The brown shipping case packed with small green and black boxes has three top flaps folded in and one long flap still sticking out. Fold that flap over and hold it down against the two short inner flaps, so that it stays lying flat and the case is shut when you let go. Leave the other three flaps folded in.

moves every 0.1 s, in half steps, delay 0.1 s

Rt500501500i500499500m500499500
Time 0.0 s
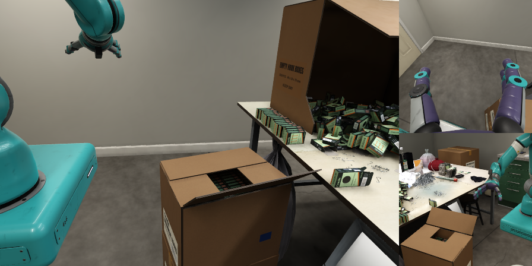C523 R430513421458536584590502544106t500437622i510562623m490562623e421449336

R513506496496502497500t500509500i500491500m500491500
R534518490493506495500t500512500i500488500m500488500
R557532483489512492500t500511500i500489500m500489500
R576542478483514490500t500509499i500490499m500490499
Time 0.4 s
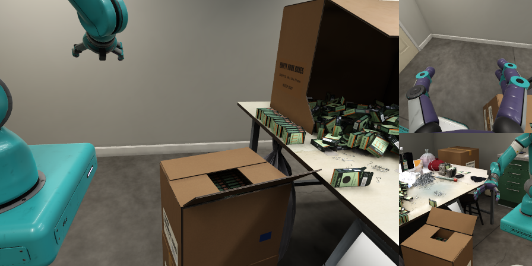C523 R436517419463541584592502540089t500447623i510551624m490551624e423450337

R584548473479516489500t500507499i500490499m500490499
R589550472479516489500t500506500i500489500m500489500
R591550472479514489500t500506500i500488500m500488500
R591550470479512489500t500507500i500488500m500488500
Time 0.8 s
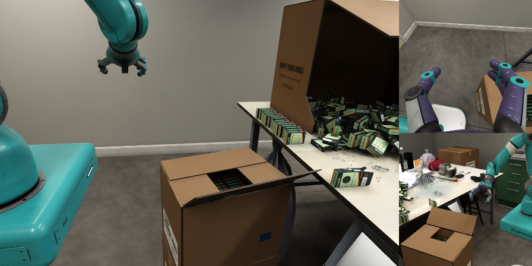C523 R454527413475554580595500530070t500455622i510539623m490539623e430451340

R589550470480510487500t500507500i500489500m500489500
R589550468480510487500t500508500i500495500m500495500
R589550468482508487500t500508500i500496500m500496500
R591550468481508489500t500508500
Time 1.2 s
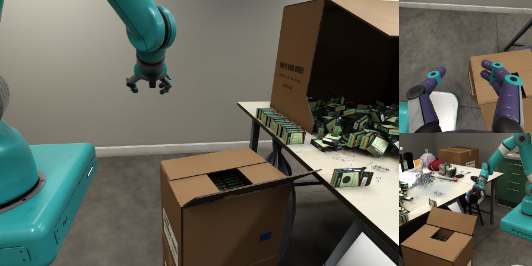C523 R473538407484566573597496525052t500464622i510530623m490530623e441454343

R591552466482506487500t500501500i500495500m500495500
R589550466482506487500t500511498i500489498m500489498
R587550465482506485500t500504500i500497500m500497500
R587550465482504485500t500513498i500494499m500494499
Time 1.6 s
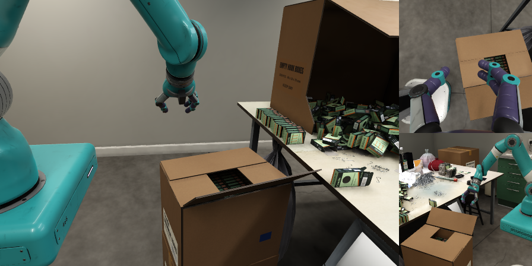C523 R492549400493576565597491522036t500472622i510523622m490523622e452460345

R590550464482502485500t500498501i500506501m500506501
R588550461482502483500
R588550461482502483500
R588550461484502484500
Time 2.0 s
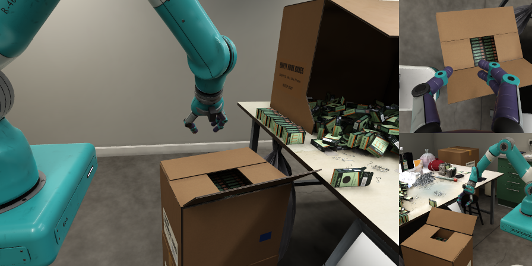C523 R510559392501584555596484523042t500471622i510527623m490527623e463467346

R586552461484502482500
R586552461484500482500
R586550459482500481500
R586550459482500481500
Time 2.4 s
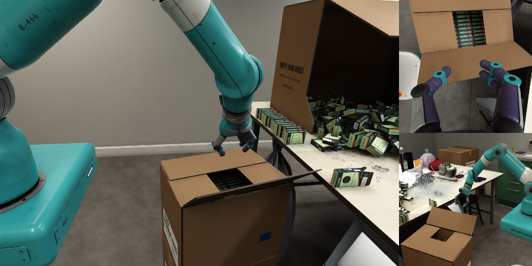C523 R528570383511588545594475525043t500471623i510528623m490528623e473477345

R584550457485500480500
R582548459485500480500
R572544463486500482500
R556536471488500484500
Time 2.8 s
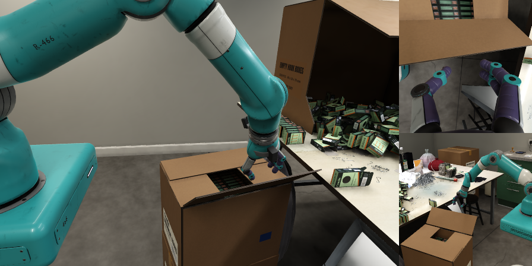C523 R545580374522591536590467529043t500471623i510528623m490528623e481488344

R537522481493500489500
R517508490497500494500
hold
R500500502
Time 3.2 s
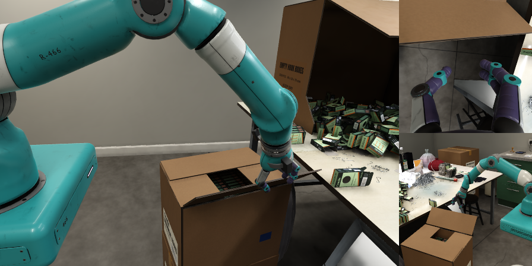C523 R550583372526591533588464530043t500471623i510528623m490528623e483492343

hold
hold
R497524506t500506500i500495500m500495500
R494546513t500513500i500488500m500488500
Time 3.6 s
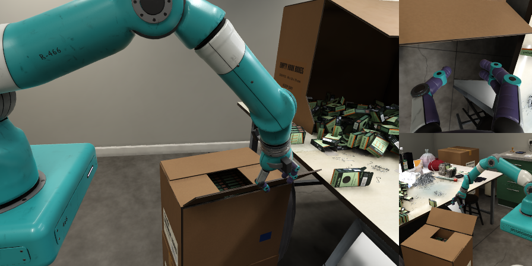C523 R550584372526591533588463530042t500471623i510528623m490528623e484493344

R490558529502500502500i500488500m500488500
R484554542t500504499i500497499m500497499
R478538556t500514495i500489497m500489497
R475518565t500504499i500497499m500497499
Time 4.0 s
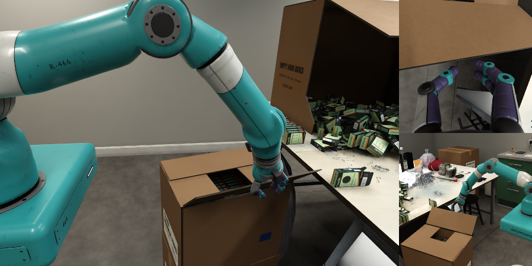C523 R546595380525591534589464530021t500483622i510518622m490518622e485499349

R475494567502500502500t500513495i500489497m500490497
R475474567t500517492i500485495m500486495
R475466567t500517492i500486495m500486495
R472468573502498502500t500490505i500506503m500505503
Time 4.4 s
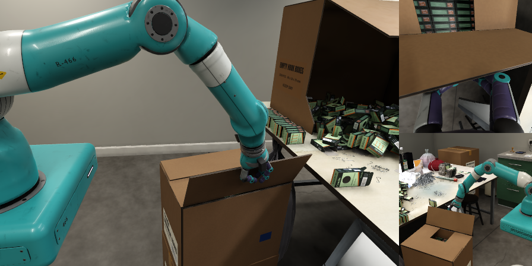C523 R541592395524591534589465529000t500500615i510505619m490505619e481497357

R469476581t500485507i500512505
R466488586
R466506590502500502500i500508502
R468526589i500504501
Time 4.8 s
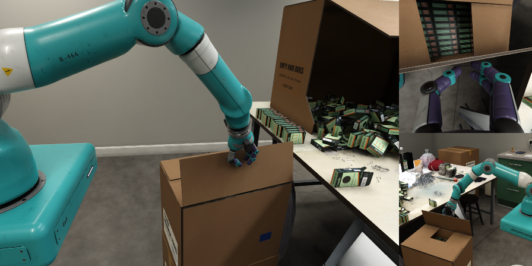C523 R535589410523591535589466530014t500486622i510515623m490513623e478496364

R469546581502500502500i500501500
R472560571502498502500i500498499
R478570556
R484574540504500501500
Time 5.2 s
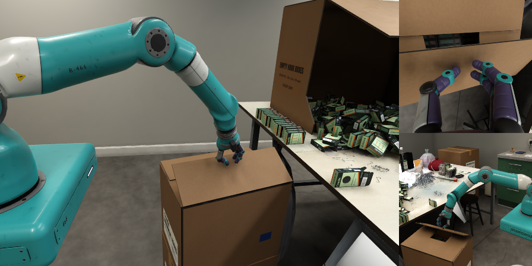C523 R528601427521591536590468530016t500485622i510516623m490514623e475509375

R491566523504500501500
R496550512i500499500
R499536504
R500528502
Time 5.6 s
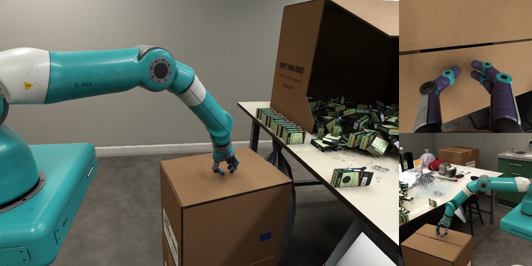C523 R527611431521591537590467530014t500486621i510515623m490514623e475519377

R500520500
R502516500500500502500t500496502
Rt500493503
R502512500500500500500t500492504
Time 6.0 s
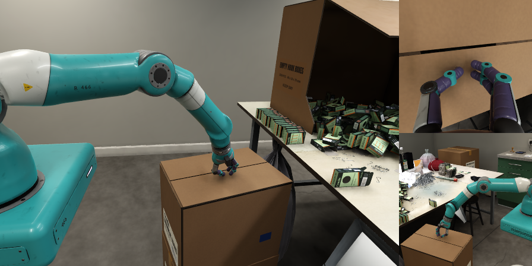C523 R527612431520591537590468530010t500490619i510515623m490514623e475521377

Rt500490504
Rt500489505
Rt500488505
Rt500488505
R502510500t500482505i500504500m500505500
R500494500t500471503i500513500m500513500
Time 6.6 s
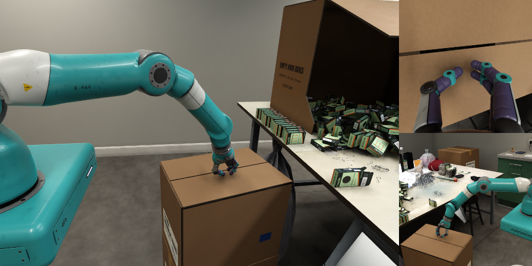C523 R527612431520591537590468530012t500488620i510515623m490515623e475520377

R498472498t500459500i500521500m500521500
R495446495t500449495i500526500m500526500
R493424493t500450487i500528500m500528500
R489414490t500477497i500529500m500529500
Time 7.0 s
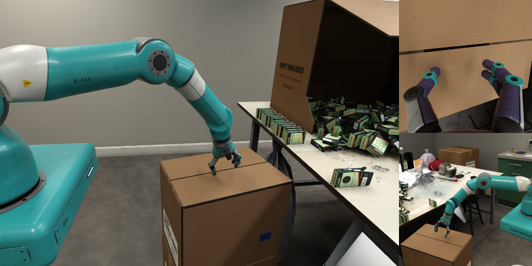C523 R526602430520590537590468530088t500438619i510541624m490540624e474510377

R486416486t500496502i500522499m500522499
R480418481t500508506i500513499
R475422476
R477438477t500504502
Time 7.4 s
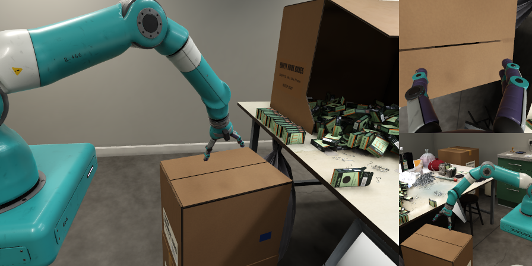C523 R523587427521590538590467530106t500433621i510562623m490562623e471497374

R480456481
R489476490
hold
hold
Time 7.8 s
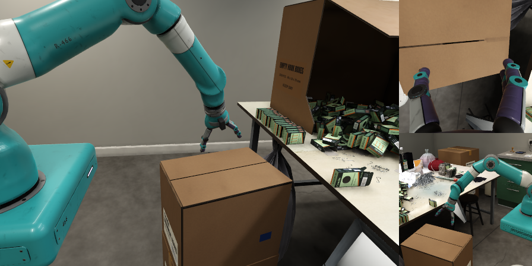C523 R519579424520591537590468530106t500436622i510563623m490562623e468487371

hold
R500500498
hold
hold
hold
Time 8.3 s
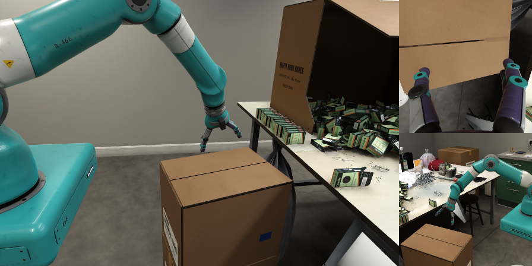C523 R520579424520591537590468530106t500436622i510563623m490562623e468487371

hold
hold
hold
hold
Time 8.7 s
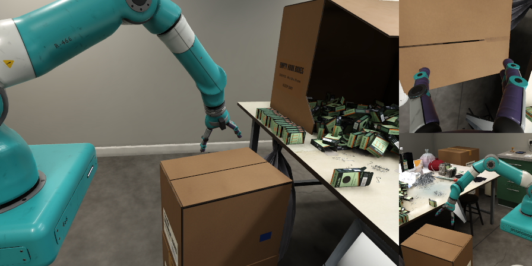C523 R520579424520591537590468530106t500436622i510563623m490562623e468487371

hold
hold
hold
hold
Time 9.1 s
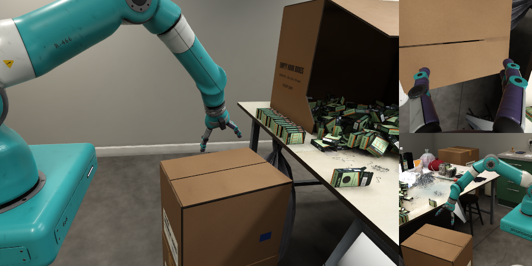C523 R520579424520591537590468530106t500436622i510563623m490562623e468487371

done
